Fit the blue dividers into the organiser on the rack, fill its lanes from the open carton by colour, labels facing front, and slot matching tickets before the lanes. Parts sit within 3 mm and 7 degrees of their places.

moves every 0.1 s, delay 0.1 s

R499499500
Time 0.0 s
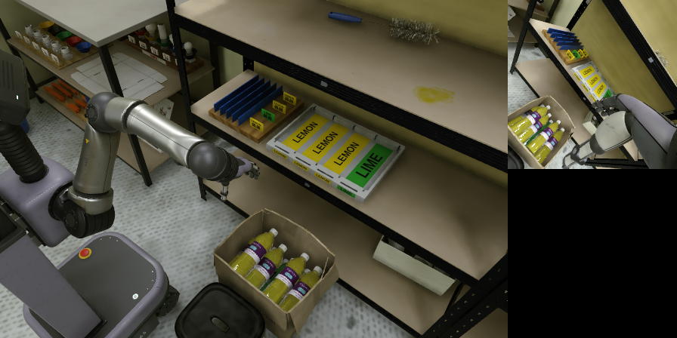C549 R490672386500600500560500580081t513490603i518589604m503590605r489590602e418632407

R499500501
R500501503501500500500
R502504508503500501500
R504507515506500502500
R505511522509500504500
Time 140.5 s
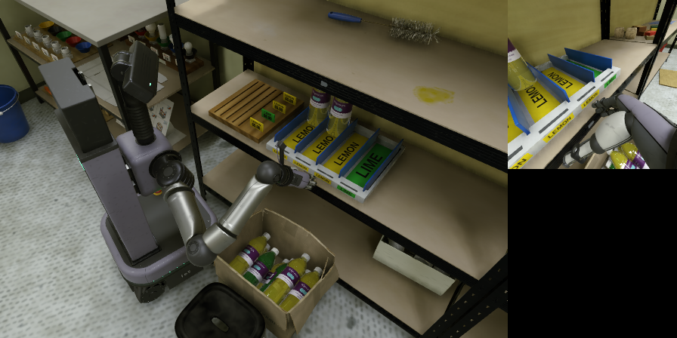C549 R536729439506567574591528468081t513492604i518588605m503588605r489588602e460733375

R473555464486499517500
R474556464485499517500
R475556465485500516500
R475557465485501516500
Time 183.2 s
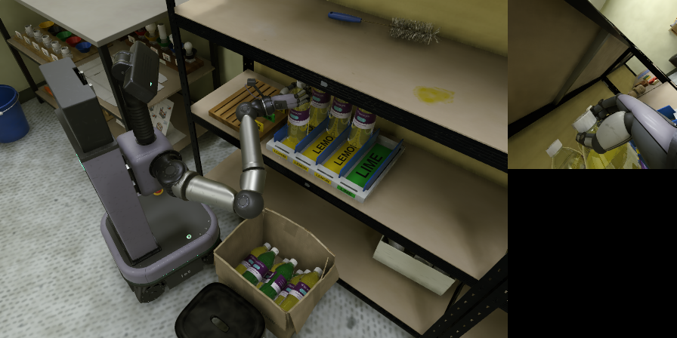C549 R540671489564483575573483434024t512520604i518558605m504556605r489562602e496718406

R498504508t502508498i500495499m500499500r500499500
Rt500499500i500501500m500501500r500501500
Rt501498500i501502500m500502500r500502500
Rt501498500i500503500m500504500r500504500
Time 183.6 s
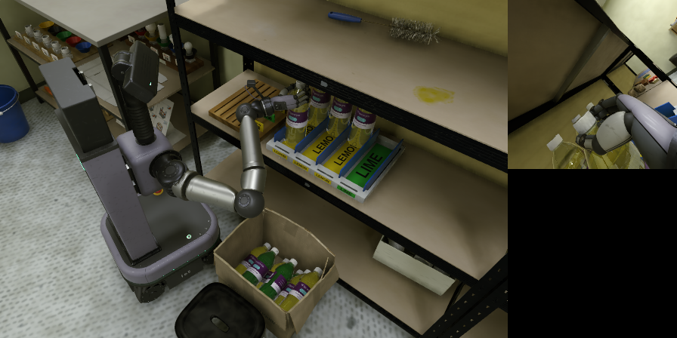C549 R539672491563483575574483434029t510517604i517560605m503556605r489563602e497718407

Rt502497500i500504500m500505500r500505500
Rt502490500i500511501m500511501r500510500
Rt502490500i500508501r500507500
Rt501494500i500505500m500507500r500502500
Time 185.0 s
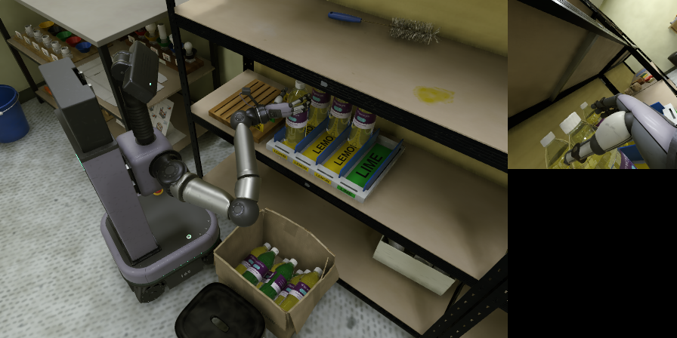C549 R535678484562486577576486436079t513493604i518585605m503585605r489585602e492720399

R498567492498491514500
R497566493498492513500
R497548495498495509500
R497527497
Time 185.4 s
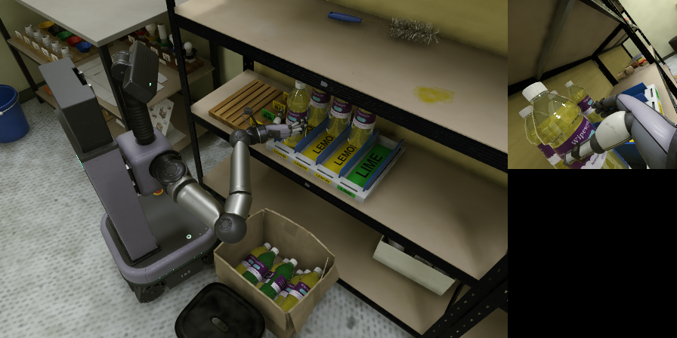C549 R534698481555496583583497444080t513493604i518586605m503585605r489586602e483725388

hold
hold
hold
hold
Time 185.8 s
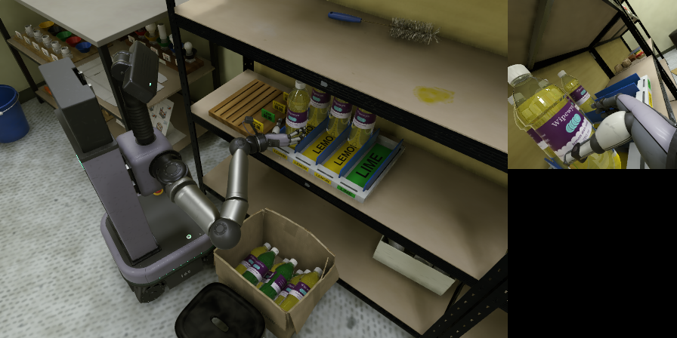C549 R533705480554500584584500446080t513493604i518586605m503585605r489586602e479726386

hold
R500499501
R501500501
R502500501
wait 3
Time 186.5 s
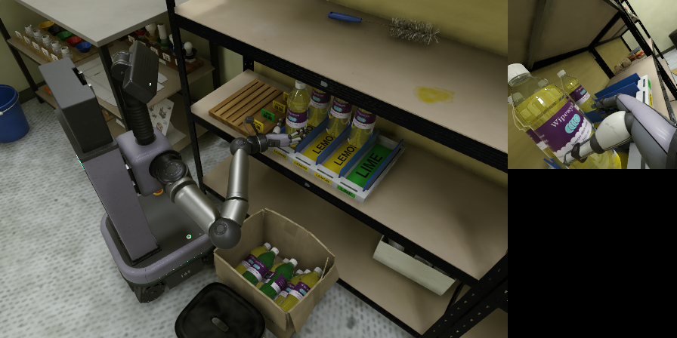C549 R534706480554500584584500446080t513493604i518586605m503585605r489586602e480726386

R503499512500499500500t500496499i500503499m500504500r500504500
R506499522
R510500529t500497499i500503499
R512500528
R512500523
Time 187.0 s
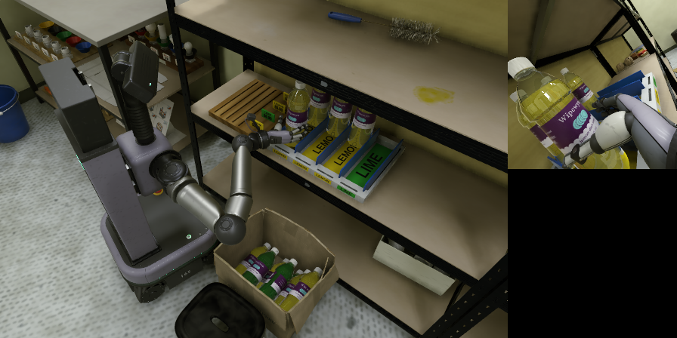C549 R536706486553500585585500447081t513490603i518589604m503589606r489589602e486725392

R510499518t500503501i500496501m500496500r500495500
R507499512t500512501i500488501m500489500r500487500
R504499507t500516501i500487501m500489500r500487500e506502506
Ri500489500m500489500r500489500e503503504
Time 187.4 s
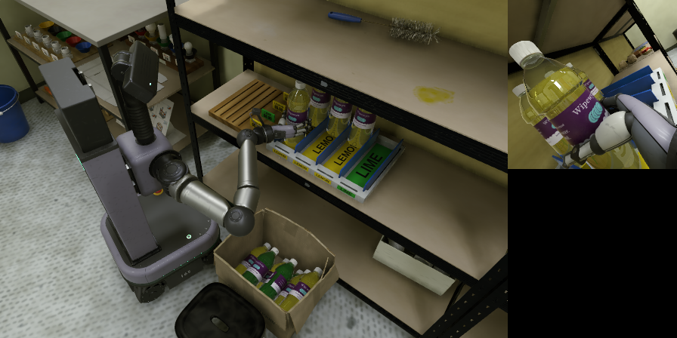C549 R539706492553500585585500447079t513493604i518584606m503585606r489584602e490725396

Rt500503501i500500501m500501500r500498500
Rt500515502i500494502m501500500r501497501
Rt501528500i500487501m500497500
Rt501531499i499483501m500494500r501495500
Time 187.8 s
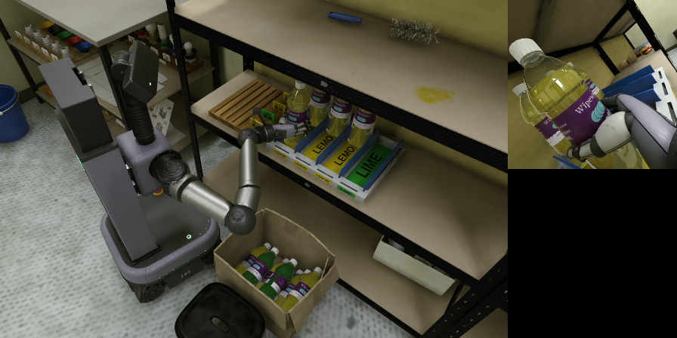C549 R539705492553500585585500447065t513501605i518579606m504579606r489578602e491726397

Rt501530497i499481500m500492500
Ri499482499m500492499r500494500
R500499501i500482499r500493500
R500494501
R501487501499500501500
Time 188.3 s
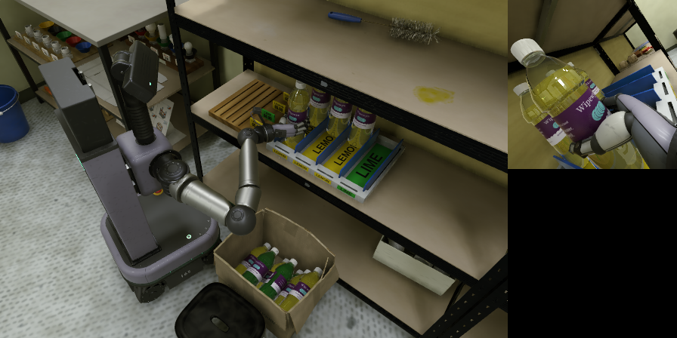C549 R539705492553500585585500447057t513505605i517575606m504576605r489577602e491725397

R507481506498502502500
R513477511497504502500
R519482519497505501500t506527497i500486500r501493500
R522488525498504501500
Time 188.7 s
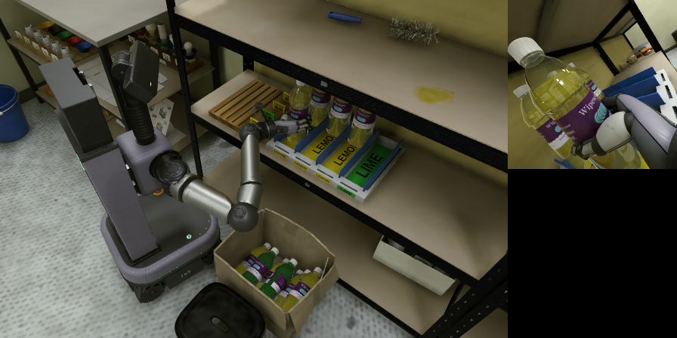C549 R542701494555503584584501445057t509505605i517575606m503576605r489577602e494724402

R521497525499503500500
R517503521500503500500
R511504513
Rt506527497i501485500r500493500
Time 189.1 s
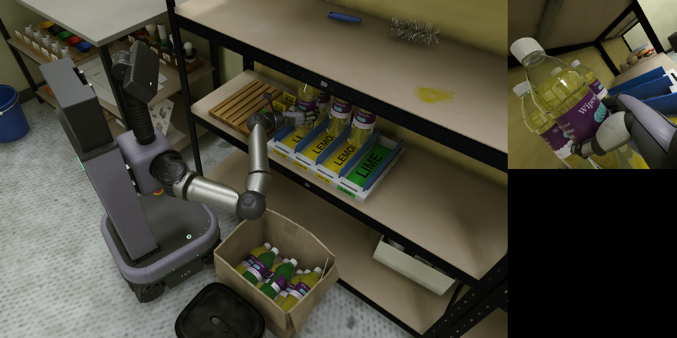C549 R549701502558504581581501442057t511506605i516575606m503576605r489577602e499723411

hold
hold
hold
R498497500499500500500
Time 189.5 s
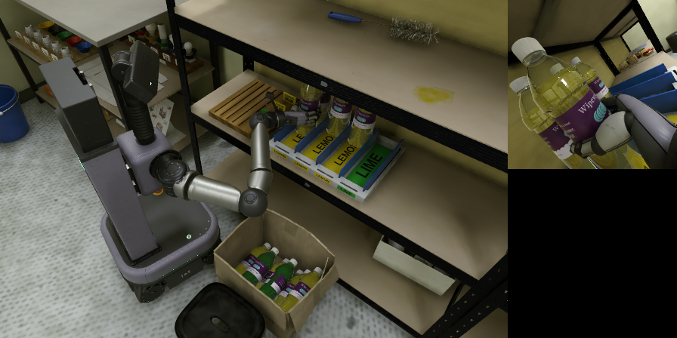C549 R551702503559504581581501441057t512506605i517575606m503576605r488577602e499723411

R498498500
R499501502500501499500
R499505504
R500508504501502499500
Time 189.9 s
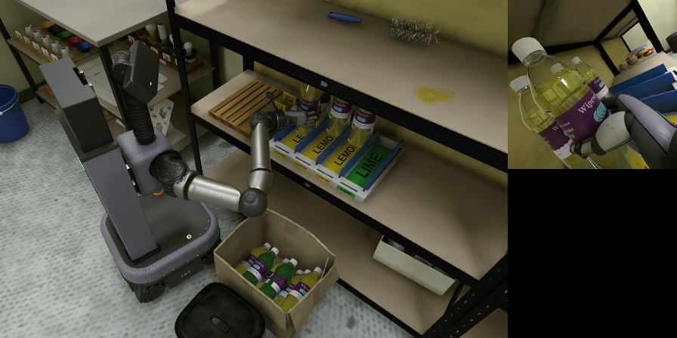C549 R550702503559504581581500441057t512506605i517575606m503576605r488577602e499723411

R499508503t504520499i500488500m500495500r501495500
R499504501500501499500t501507500i500496500m500498500r500498500
Rt500499500i500501500m500501500r500501500
Rt500498500i500502500m500502500r500502500
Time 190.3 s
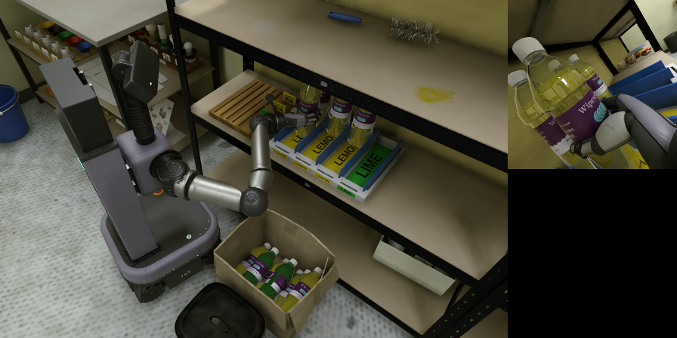C549 R551705504560503580580500440059t511504605i516576605m503576605r488577602e500724412

Rt501498501i500503501m500503500r500503500
Rt501498501i500503501m500504500r500504500
Rt502490499i501506500m500512500r501511500
Rt502489498i502509498m501510500
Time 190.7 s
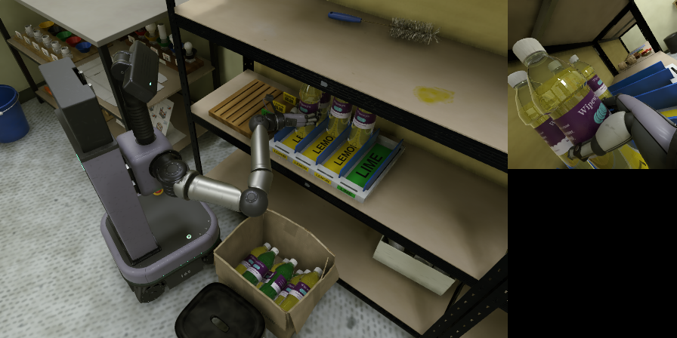C549 R551705504560503580580500440070t511498605i516582606m503581605r488581602e500724412

Rt502489497i502509497r501506500
Rt501495499r501502500
Rt500499500i500501500
hold
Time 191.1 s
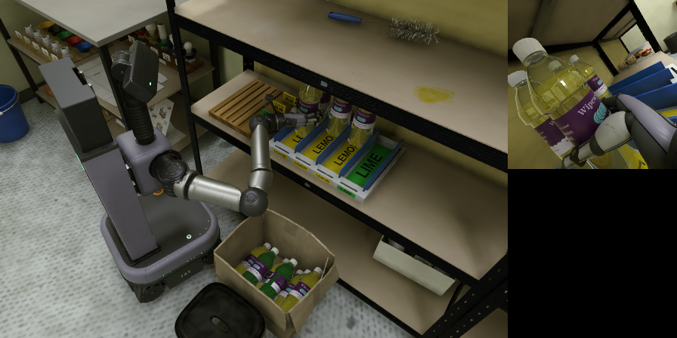C549 R551705504560503580580500440081t513488603i518590604m504589605r489590602e500724412

Ri500499501
R499500500t500501500i500499500
hold
hold
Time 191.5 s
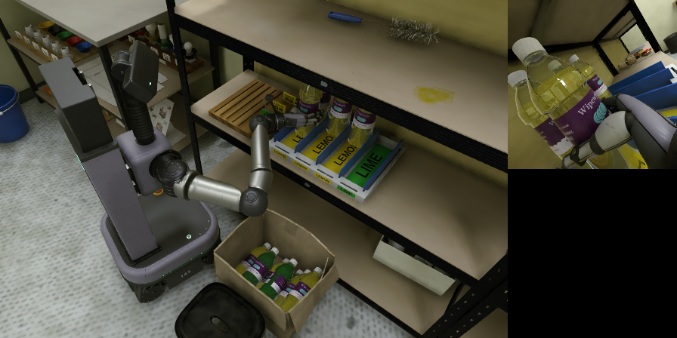C549 R551705504560503580580500440081t513489603i518588605m504589605r490590602e500724412

Ri500502499
Ri500503499
hold
Ri500503499
hold
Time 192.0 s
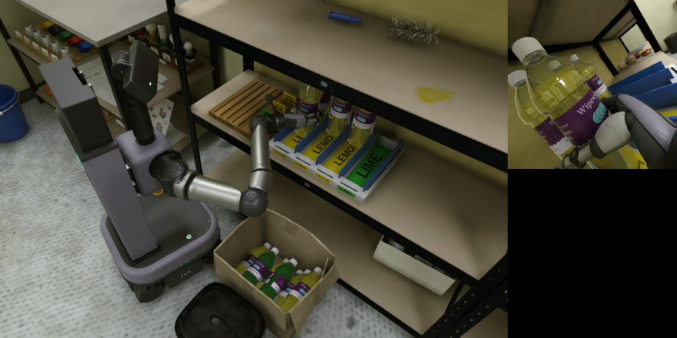C549 R551705504560503580580500440081t513489603i518590604m504589605r490590602e500724412

Ri500499500
Ri500499500
hold
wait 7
R496499497
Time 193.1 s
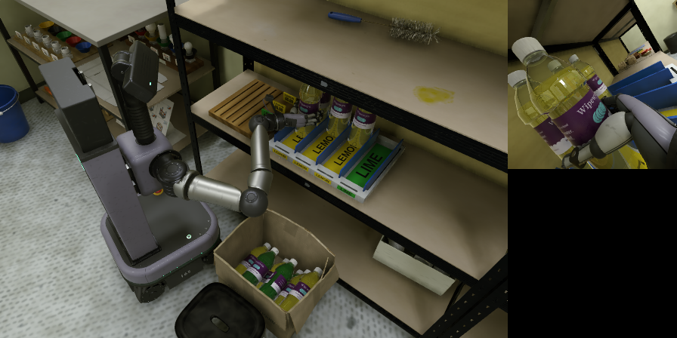C549 R551705504560503580580500440081t513489603i518589604m504589605r490590602e500724412

R492499492
R485498482
R479498472499500501500
R474499461495501504500
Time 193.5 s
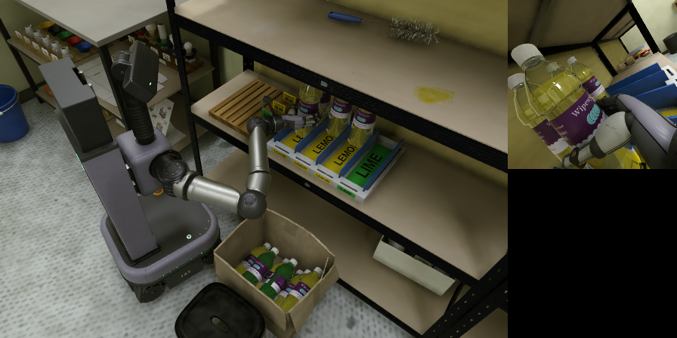C549 R547705499560503580580500440081t513489603i518589604m504589605r490590602e497724407

R473499453491502508500
R473500449486503512500
R475502446484504515500
R477507445483503518500
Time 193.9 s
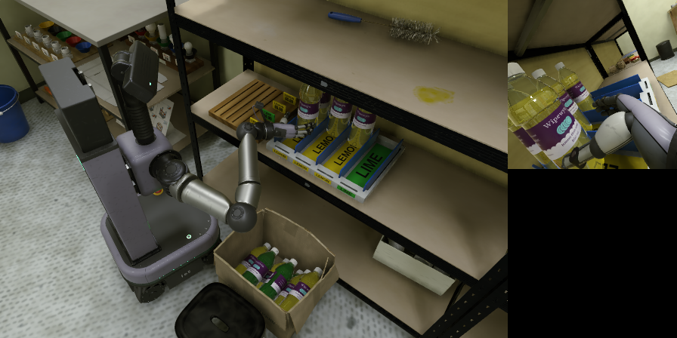C549 R540705485561516577578501438081t513489603i518589604m504589605r490590602e491723398

R479512443483501519500
R481520442485498520500
R483527441487496521500e449513462
R486533442489494521500
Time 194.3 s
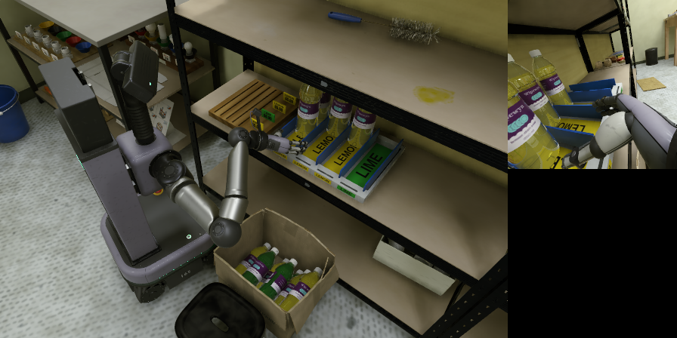C549 R533712464554545571577507437081t513489603i518589604m504589605r490590602e476726383

R488538443491493522500
R490542445492492522500e443514474
R491544447493492522500
R491546448493492521500
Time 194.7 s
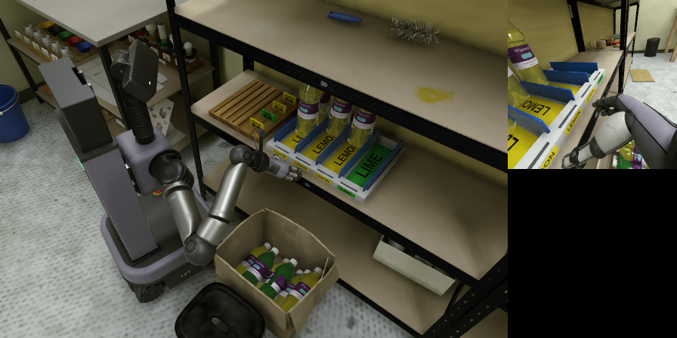C549 R529724448538561570579518441081t513489603i518589604m504589605r490590602e462730375

R491548450493491521500
R490550453492491520500
R489552455491491520500
R487554458489492520500
